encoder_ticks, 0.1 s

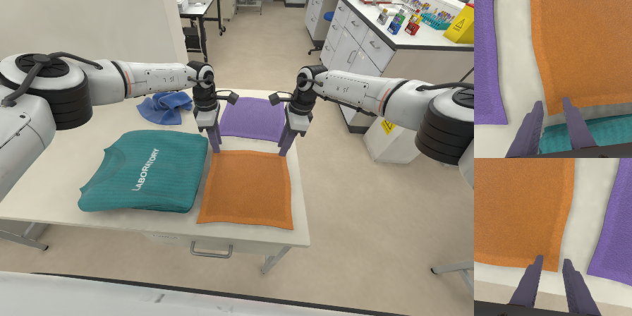R joints 86 10 -110 43 -70 73 -62, 599 -111 864, -6 11 -99, 100 2 -6, 33. L joints 89 13 -114 50 -67 70 -57, 590 124 864, -5 -11 -99, -100 -2 5, 33. Torso joints 402. Base. Head 6 52. Camera 145 7 1364, 62 6 -78, 10 -100 0
3031,2158,801,2533,1252,2884,1348,33,3064,2201,746,2619,1284,2842,1403,33,402,0,0,2048,2113,2635

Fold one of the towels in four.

3019,2154,800,2521,1249,2877,1341,33,3052,2199,745,2608,1281,2835,1395,33,402,0,0,2048,2113,2635
